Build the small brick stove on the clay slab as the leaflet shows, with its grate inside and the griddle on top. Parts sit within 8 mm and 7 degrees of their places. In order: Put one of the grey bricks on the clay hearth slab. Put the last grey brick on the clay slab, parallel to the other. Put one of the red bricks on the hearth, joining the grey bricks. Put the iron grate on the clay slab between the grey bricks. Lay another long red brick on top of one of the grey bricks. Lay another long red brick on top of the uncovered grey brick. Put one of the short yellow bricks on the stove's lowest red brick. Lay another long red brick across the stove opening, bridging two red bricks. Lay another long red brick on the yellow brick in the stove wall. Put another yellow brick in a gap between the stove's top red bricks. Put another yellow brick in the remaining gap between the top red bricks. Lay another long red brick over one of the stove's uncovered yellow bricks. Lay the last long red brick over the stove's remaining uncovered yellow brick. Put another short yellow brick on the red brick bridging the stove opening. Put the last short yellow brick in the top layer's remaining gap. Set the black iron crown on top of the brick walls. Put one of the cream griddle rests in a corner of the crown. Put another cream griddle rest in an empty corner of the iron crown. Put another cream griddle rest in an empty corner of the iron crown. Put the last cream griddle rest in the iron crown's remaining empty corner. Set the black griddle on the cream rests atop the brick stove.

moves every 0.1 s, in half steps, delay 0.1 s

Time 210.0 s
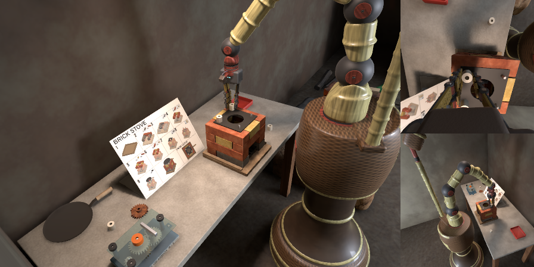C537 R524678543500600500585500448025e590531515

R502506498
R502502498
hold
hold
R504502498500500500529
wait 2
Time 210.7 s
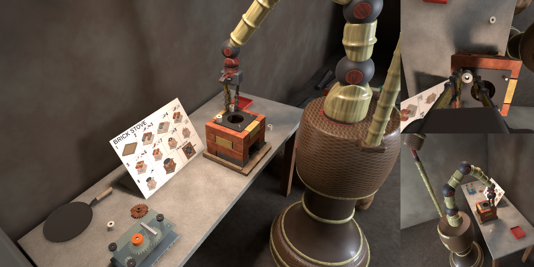C537 R524679544500600500585500448025e589532515

hold
R502496500
hold
hold
hold
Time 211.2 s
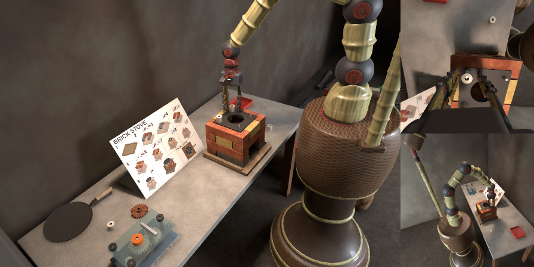C537 R524680543500600500585500448054e589532515

R502480500
R506452503
R527436513500498500500
R560442526500494500500
R584468539500492500500
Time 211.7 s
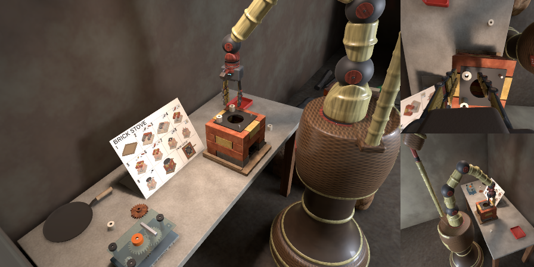C537 R528671545500600500586500449054e598527513

R598504544500492500500
R598536546500492498500
R592554544500490498500
R588564541500490498500
R586570539502492498500
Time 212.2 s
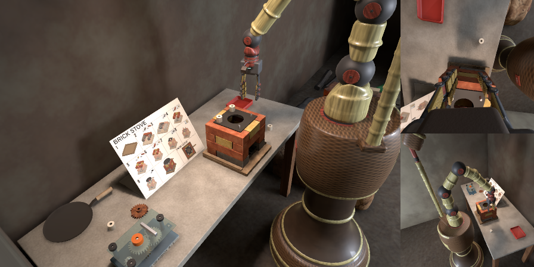C537 R549675555499600499589500455054e605526516

R581576537502494498500
R577584532502494498500
R569588529502494498500
R560590524502494500500
R548588519502494500500
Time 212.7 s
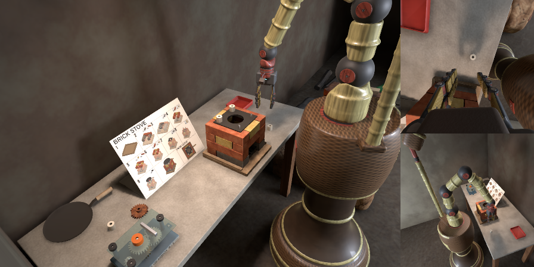C537 R570696565500600499592500460054e603534529

R537582514
R525572509
R516562504
R508544501
hold
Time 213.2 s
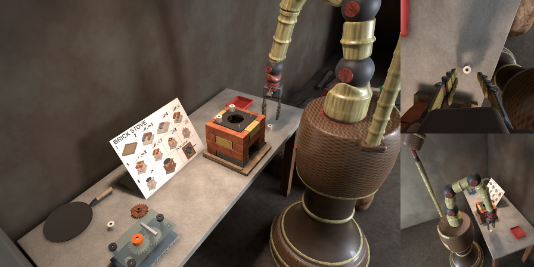C537 R578716569500600499593500463054e598548544

hold
hold
R502498498500498500500
hold
hold
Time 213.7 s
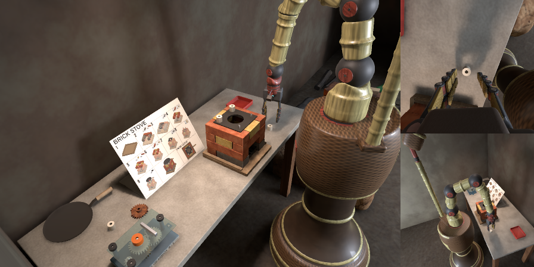C537 R578719569500600500593500463054e597550545

hold
R498512498
R498528498
R498538498
R500538500
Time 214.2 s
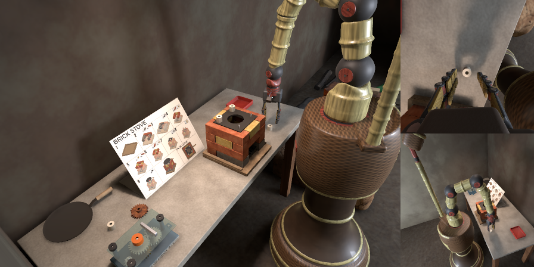C537 R578723569500600499593500463054e595554548

R502534498
R502526496
R502512498
hold
hold
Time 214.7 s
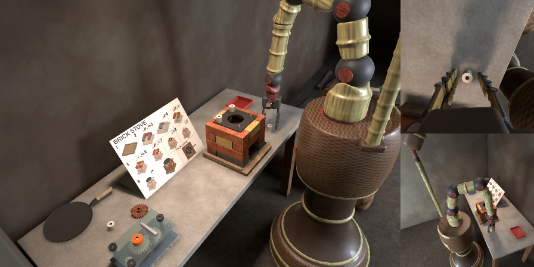C537 R578731569500600500593500464054e592560551

hold
hold
hold
R500496498500500500464
hold
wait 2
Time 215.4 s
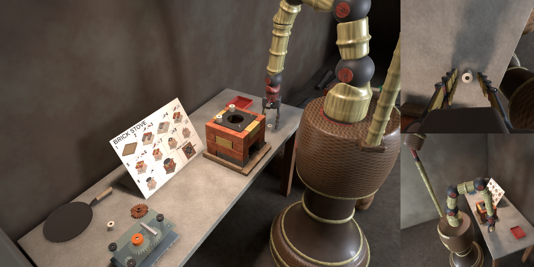C537 R578731569500600500593500464052e592560551

hold
hold
hold
hold
hold
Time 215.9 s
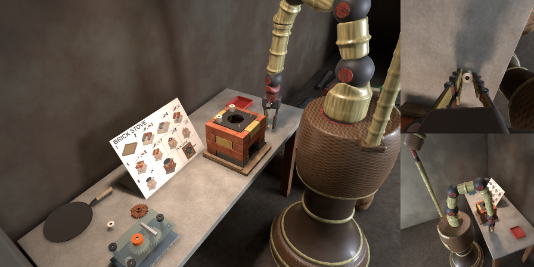C537 R578731569500600500593500463025e592560551

R502498498500500500492
R502486498
R502466498
R498440498
R497420494
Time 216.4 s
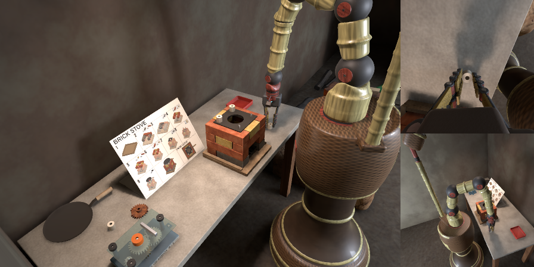C537 R578726569500600500593500463025e593557550

R493406487
R488400479500500500500
R479398472
R471402465
R468408456
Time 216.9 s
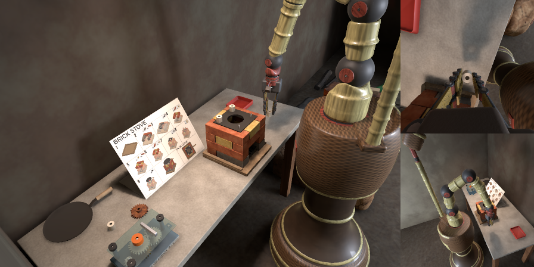C537 R574702564500600501593501463025e602539534

R463412450
R459416446
R456422441
R452428435
R449434430
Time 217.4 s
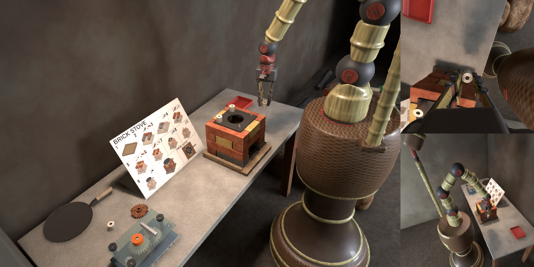C537 R564681551500600501593500463025e610526515

R447442430
R449452432
R450466437
R454480441
R463500450
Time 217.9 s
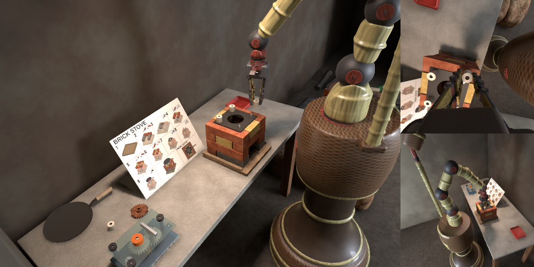C537 R550669533500600501593500463025e614521504

R475518465
R486524480
R495512491
hold
R504496500
